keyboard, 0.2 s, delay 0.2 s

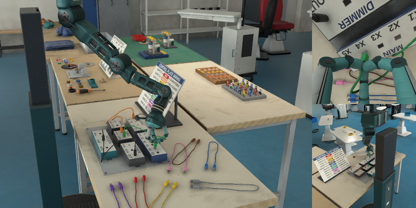R 0 841 1595, 1 100 -1, 65 1 76, 1, tips 0 -10 138, 6 3 133, -8 5 139. Base. Camera 1744, 0 37 93, 100 0 0

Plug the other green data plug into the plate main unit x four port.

> r9 k4 l3 x1 thumb 0 -2 1 index 1 1 1 middle -2 1 2 B 0 0 0.1
